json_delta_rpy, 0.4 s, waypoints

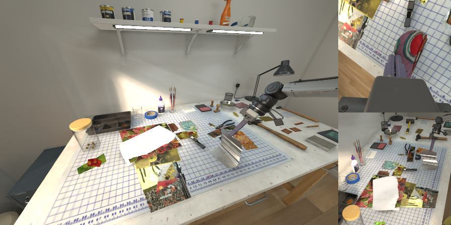R 400 68 179, 14 44 -89, 39 -85 -36, 1. Camera 87 474 530, 83 -25 -49, -29 -96 0

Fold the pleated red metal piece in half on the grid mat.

{"arm": {"position": {"x": 6.8, "y": 10.4, "z": -30.2}, "rotation": {"roll": -16.4, "pitch": -1.0, "yaw": -3.6}, "grip": 0.03}}
